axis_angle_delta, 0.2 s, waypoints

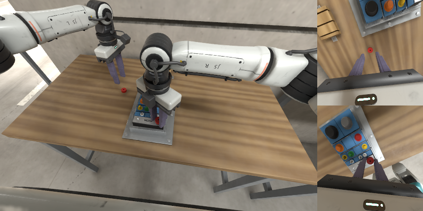R 393 33 87, 0 0 -100, -63 -78 0, 31. L 608 236 91, 0 -1 -100, -97 23 0, 43. Base. Head 5 52. Camera 145 7 485, 62 6 -78, 10 -100 0

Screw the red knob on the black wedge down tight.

right position: -0.1 -0.2 0.1; rotation: 0.00 0.00 1.00 24.9; gripper: 4.0
left position: 0.0 0.0 0.0
base: 0.0 0.0 0.0
